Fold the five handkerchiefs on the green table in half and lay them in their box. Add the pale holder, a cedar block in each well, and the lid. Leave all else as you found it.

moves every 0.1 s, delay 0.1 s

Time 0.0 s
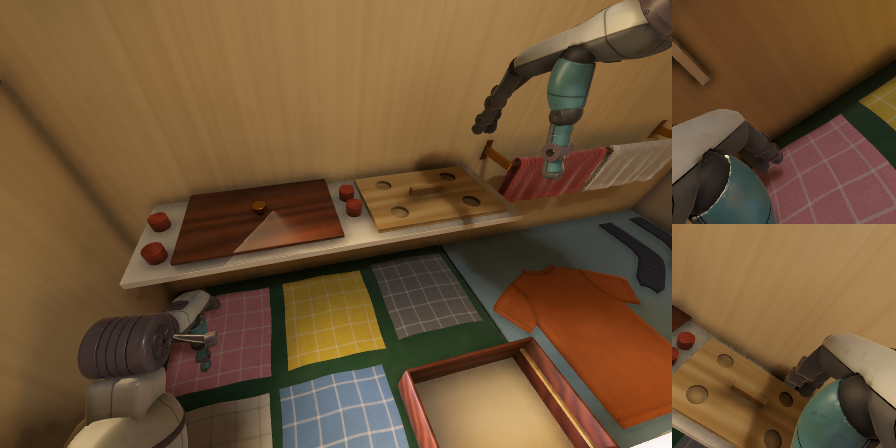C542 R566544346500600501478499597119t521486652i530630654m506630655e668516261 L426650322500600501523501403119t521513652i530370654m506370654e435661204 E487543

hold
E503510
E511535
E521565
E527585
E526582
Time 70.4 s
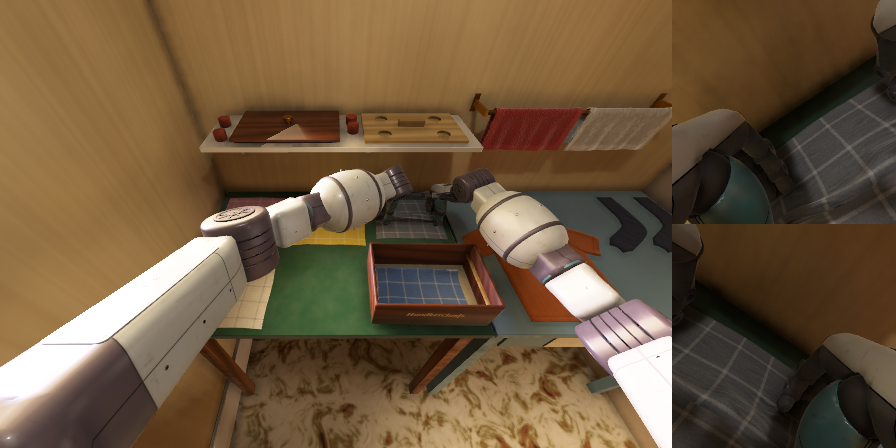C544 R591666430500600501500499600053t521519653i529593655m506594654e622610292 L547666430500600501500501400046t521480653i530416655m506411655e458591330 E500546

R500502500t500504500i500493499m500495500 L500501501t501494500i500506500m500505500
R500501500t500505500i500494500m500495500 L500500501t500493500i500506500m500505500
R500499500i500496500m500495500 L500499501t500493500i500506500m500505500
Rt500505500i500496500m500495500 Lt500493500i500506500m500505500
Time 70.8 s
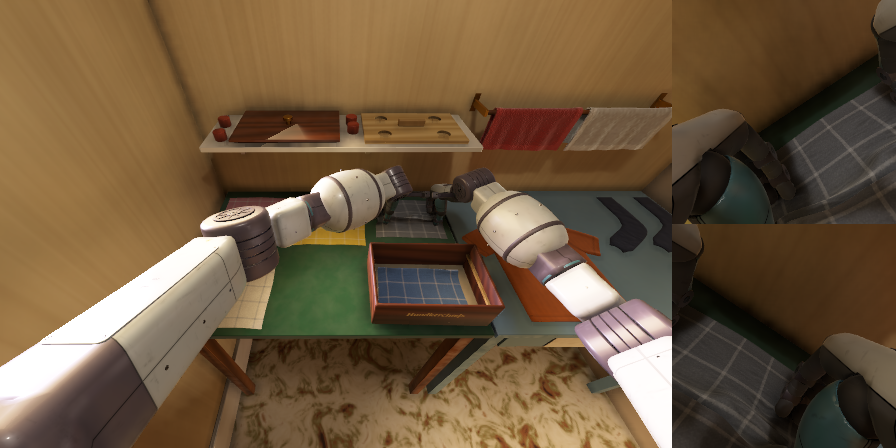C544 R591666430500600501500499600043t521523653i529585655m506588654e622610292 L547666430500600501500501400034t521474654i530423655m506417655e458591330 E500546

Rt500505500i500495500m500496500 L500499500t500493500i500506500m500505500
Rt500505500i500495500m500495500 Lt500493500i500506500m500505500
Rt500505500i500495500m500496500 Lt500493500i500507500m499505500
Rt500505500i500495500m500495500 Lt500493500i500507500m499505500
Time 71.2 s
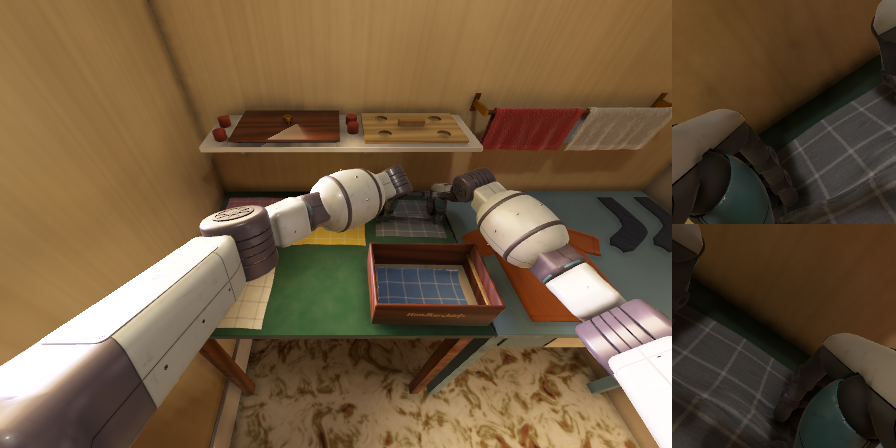C544 R591665429500600501500499600031t521529653i529580655m506582654e622610292 L547665430500600501500501400019t521466654i530430655m506423655e457591330 E500546

Rt500505500i500495500m500495500 Lt500493499i500507499m500506499
Rt500506500i500495500m500495500 Lt500493500i500506499m500506500
Rt500506500i500495500m500495500 L500500500t500494500m500505500
Rt500506500i500495500m500495500 Lt500495500m500505500
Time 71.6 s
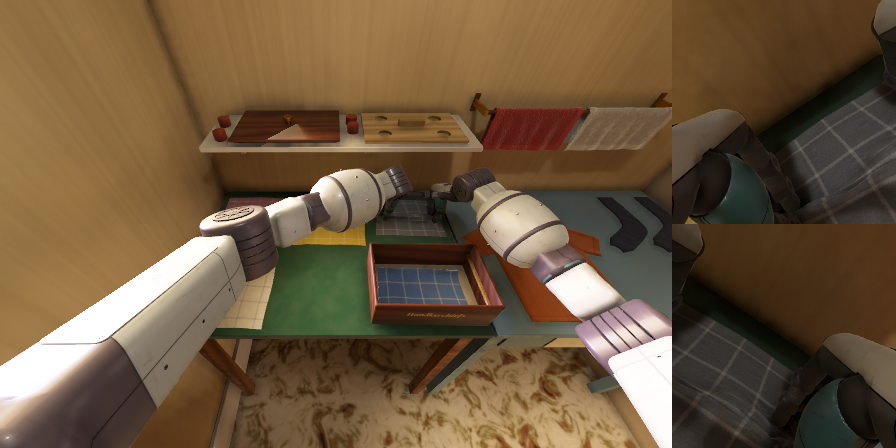C544 R591665429500600501500499600019t521535653i529574655m506576654e622610292 L547665430500600501500501400004t522458654i530438655m506430655e457591330 E500546

Rt500506500i500495500m500495500 Lt500493500m500505500
Rt500506500i500494500m500495500 Lt500493499m500505500
Rt500506500i500494500m500495500 Lt500492499m500505500
Rt500506500i500494500m500495500 Lt500491498i500506498m500502499
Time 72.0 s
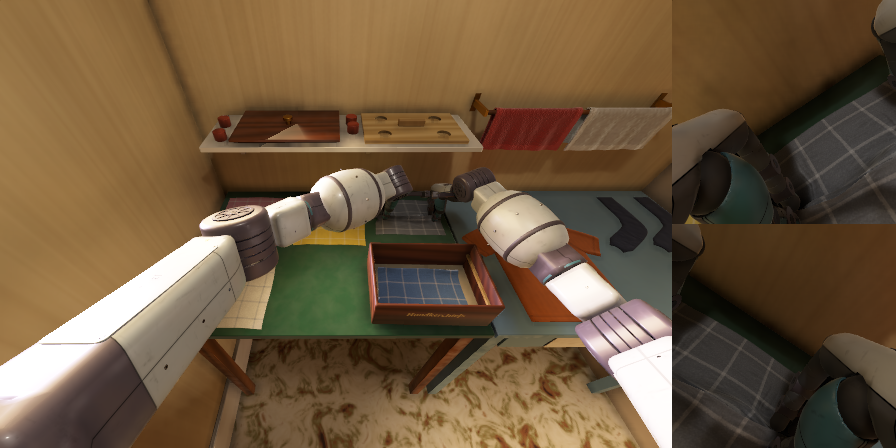C544 R591665430500600501500499600007t522542654i529568655m506570654e622610292 L547665430500600501500501400000t521455654i530436655m506436655e457591330 E500546

Rt500506500i500494499m500495500 Lt501482494i499513495m501504497
Rt500507500m500495500 Lt503472489i499519492m501507496
Rt500504499m500495500 Lt503470488i498521491m501507496
Rt500506498m500499499
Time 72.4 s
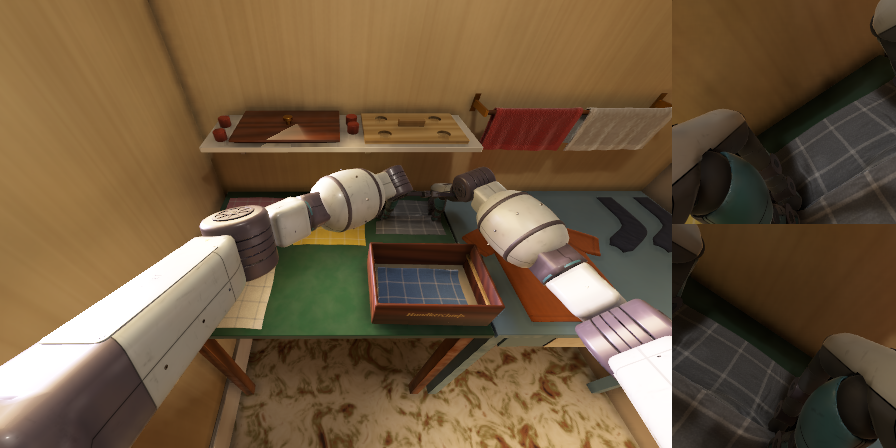C544 R591665430500600501500499600000t521545655i530564655m506565655e622610293 L547665430500600501500501400000t521451653i534439655m506439653e457591331 E500546

Rt501516495i500489496m500495497 Li494515493
Rt502526491i499483493m501493496
Rt503532488i499479491m501491496 Lt504476490
Li501517493
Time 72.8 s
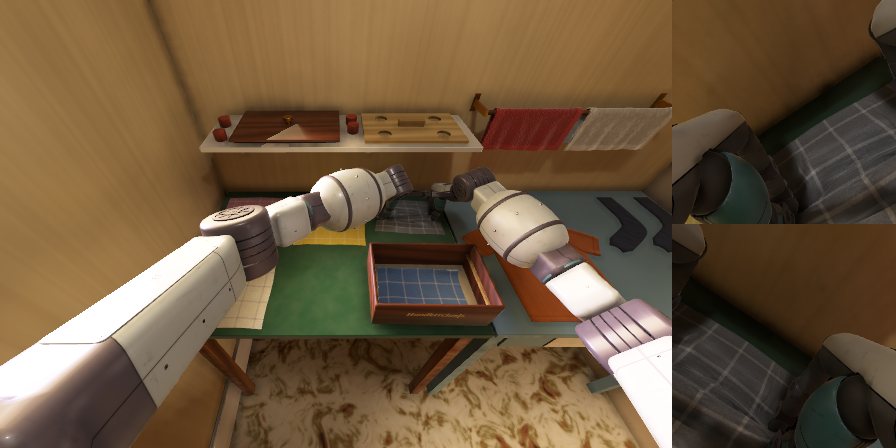C544 R591665430500600501500499600000t521545654i529564655m506563654e622610293 L547665430500600501500501400000t517449653i526440654m506437653e457590331 E500546

hold
R502503501
Li496513494m500507497
Li495511495
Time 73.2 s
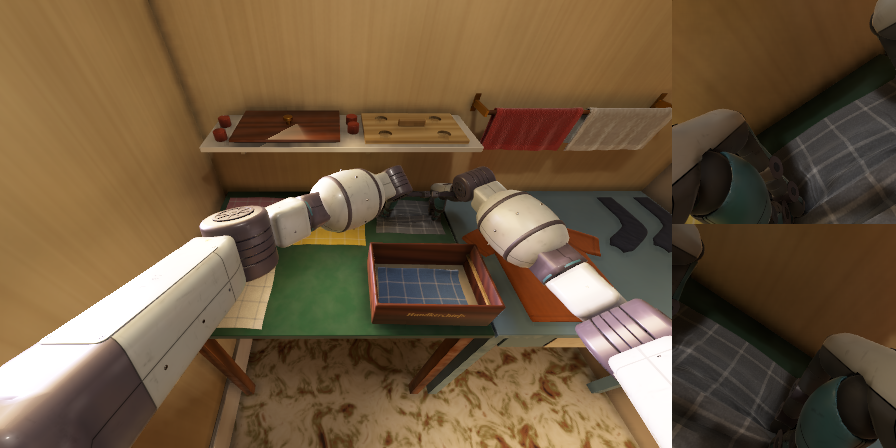C544 R591665430500600501500499600000t520546654i527564655m506563654e622610292 L547665430500600501500501400000t518446652i534444653m506438653e457591330 E500546

Li496512494
Li499514493
hold
Li495508496
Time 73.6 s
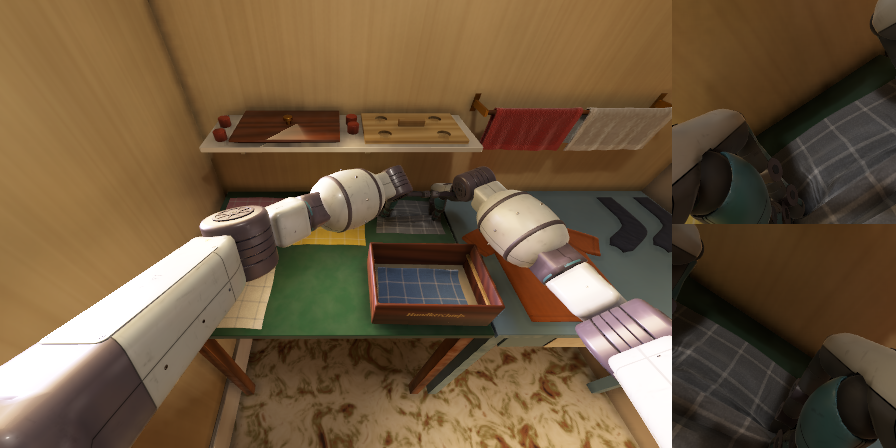C544 R591665430500600501500499600000t520546654i527564655m506563654e622610293 L547665430500600501500501400000t518446652i533447651m506437654e457591331 E500546

hold
Li497510495
hold
hold
R501505499 L500503500
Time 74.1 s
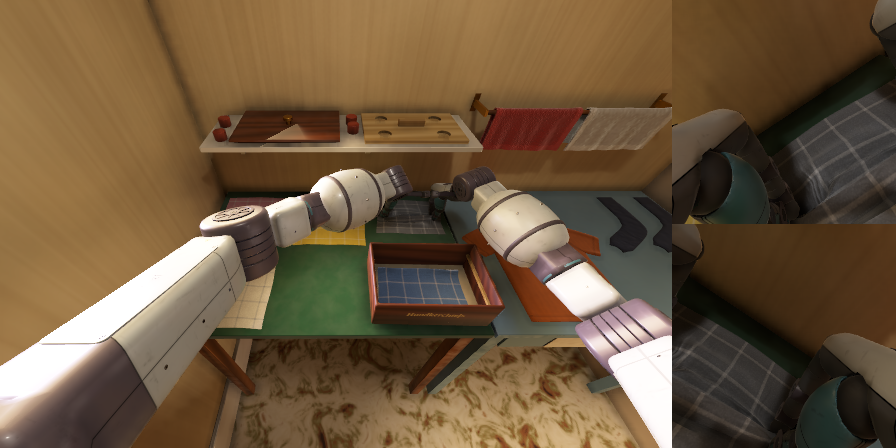C544 R591665430500600501500499600000t520546654i527564655m506563654e622610293 L547665430500600501500501400000t514446651i528445652m505435655e457591331 E500546

R501506499 L500504499
R501506499501500500500
hold
hold
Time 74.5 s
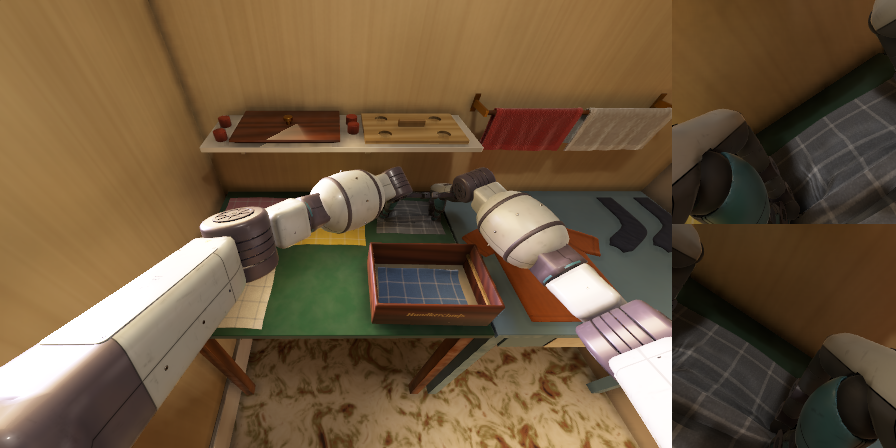C544 R591665430500600502500498600000t520546654i527564655m506563654e622610292 L547666430500600501500501400000t514446651i528445652m505435655e457591330 E500546

hold
R502506500
hold
L501502501
Le502497501
hold
L501502501
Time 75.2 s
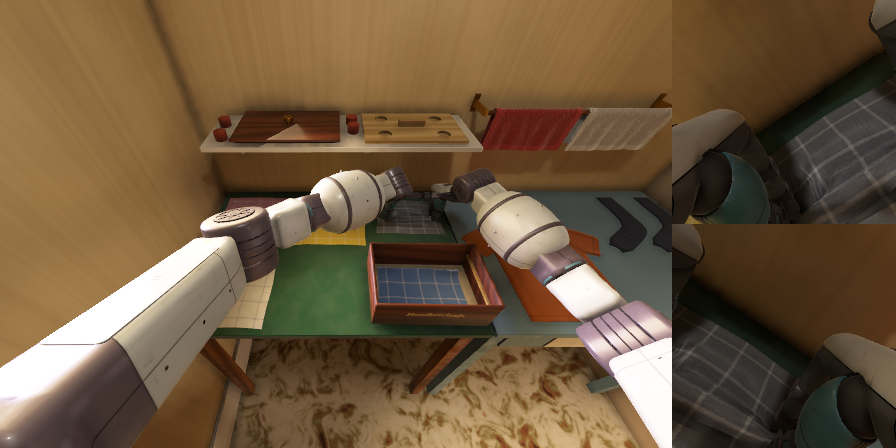C544 R591665430500600502500498600000t520546654i527564655m506563654e622610292 L547666430500600501500501400000t514446651i528445652m505435655e458591331 E500546

hold
L501502501
Rt504529489i501481492m500494497 Lt509481492i501510495m501508496
Rt503511495i502498498m499508500 Lt508498498i502495501m500493500
Rt502484500i503524502m499525502 Lt505525503i502468504m500471503
Rt503472501i503538501m500538502 Lt503539503i501456503m500462502
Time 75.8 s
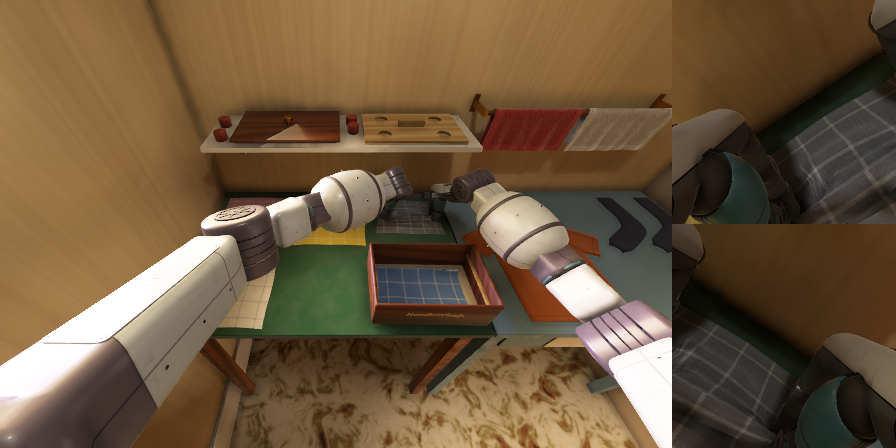C544 R591665430500600502500498600000t519546654i526565655m506564654e622610292 L547666430500600501500501400000t515445651i529444652m505434654e458591331 E500546

Rt501466501i502533500m501530500 Lt503540503i500460502m500469501
Rt500473499i501524498m501521498 Lt504533499m501479498
Rt499482498i501515497m501512498 Lt504520499i500490499m502484497
Rt500488498i500505499m500503500 Lt505512499i500495500m502488498
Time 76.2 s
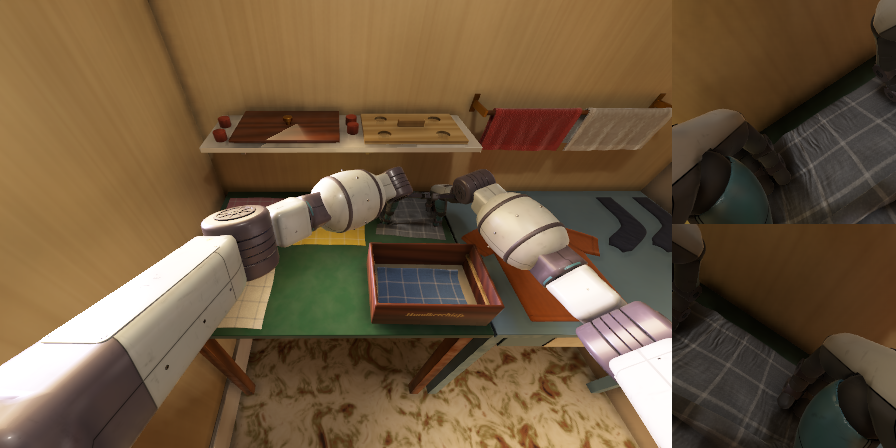C544 R591666430500600502500498600063t522517654i530600655m506601655e622611292 L547666430500600501500501400063t519484653i529401655m505400655e458590331 E500546

Rt500492498i500500501m500499500 Lm500499500
Rt500497499m499500501 Lt500495500i500502500m499502501
Rt500510500i500496500m500499500 Lt499483500i500509499m499506501
Rt501521501i500491500m500496500 Lt499473499i500515498m500507500
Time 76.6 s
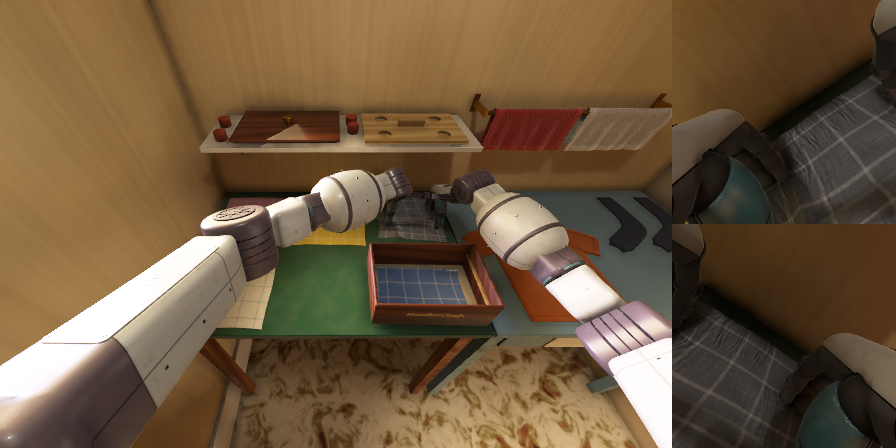C544 R591666430500600502500498600079t522505652i530605655m506606654e622611292 L547666430500600501500501400079t523495653i529398655m506392654e458590331 E500546

Rt501529499i500485499m500493500 Lt500471498i500516498m500509500
Rt501525498i500486499m500492499 Lt499502501i500493501m500504501
Rt501515498m500492499 Lt499516501i500485502m500499501
Rt500504500m500493500 Lt499523501m500497500
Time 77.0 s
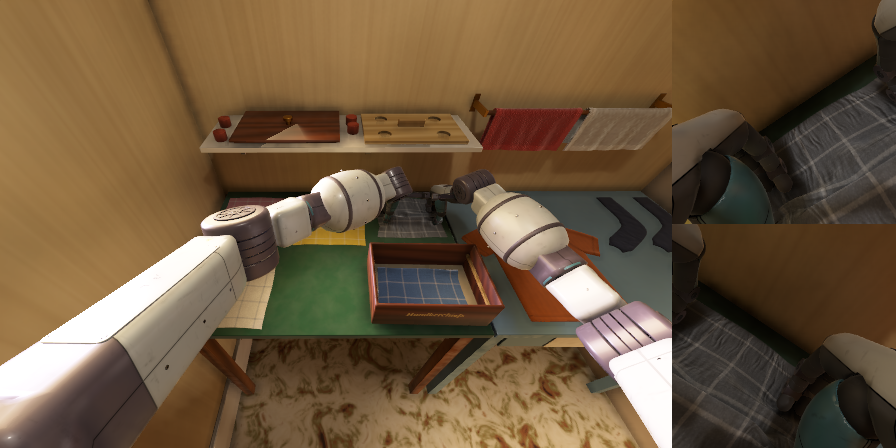C544 R591666429500600502500498600043t522532652i530592654m506600654e622611292 L547666430500600501500501400043t522470652i529412654m506400654e458590331 E500546

Rt499497501 Lt500518500m500497500
Rt499495501i500499500 Lt500512499
Rt499495501m500498500 Li501498499
Lt500497500
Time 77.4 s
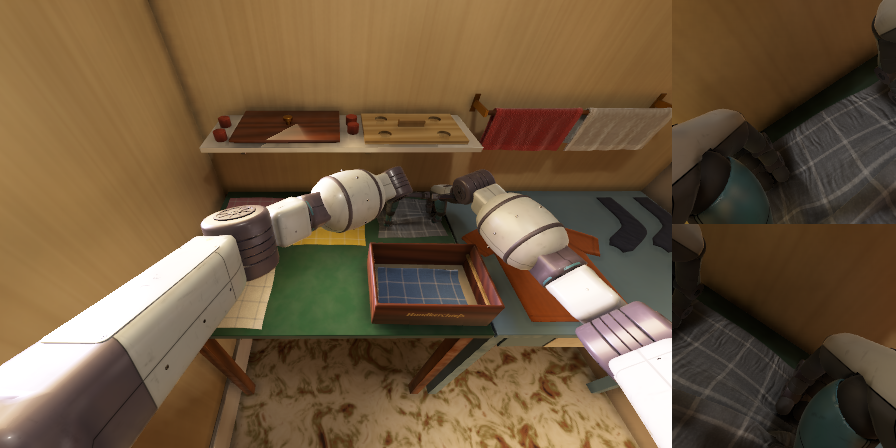C544 R591666430500600502500498600035t522535651i530588654m506593654e622611292 L547666430500600501500501400075t521493653i529398655m506397654e458590331 E500546

Rt500496501 Lt500493500
Rt500496501 Lt500493501
Ri500501501m500500501 Lt500494500
Rt500495501 Lt500495500
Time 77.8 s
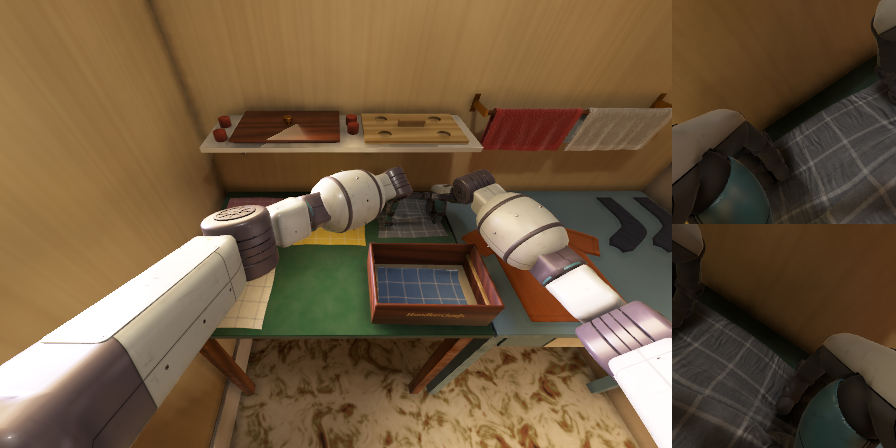C544 R591666430500600502500498600036t522533652i530588654m506592654e622611292 L547666430500600501500501400073t521491653i530397654m506397654e458590331 E500546

Lt501495500
Rt500497501m500499500
hold
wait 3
Lt500498501
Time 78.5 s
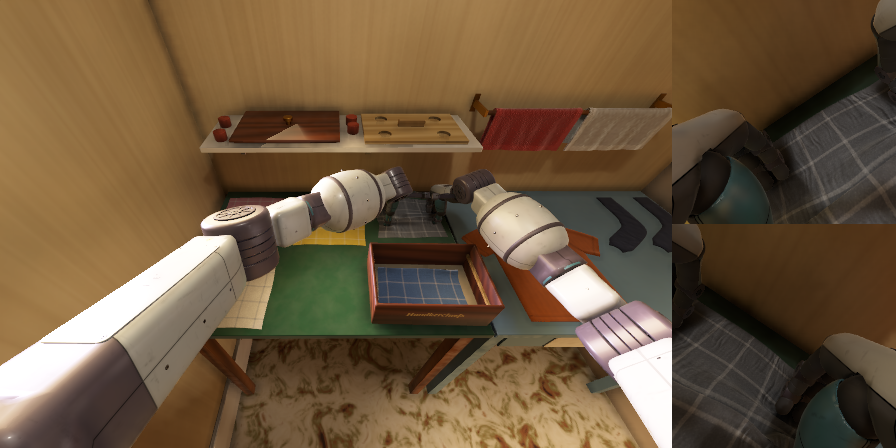C544 R591666430500600502500498600039t522531653i530589655m506591654e622610292 L547666430500600501500501400069t521486653i530397654m506397654e458590331 E500546

hold
Lm499500500
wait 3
Lt501499499
hold
Lm501500500
hold
hold
R500502500502500500500 L500502500503500500500t500500501
R500501499504500500500 L500501500505500500500
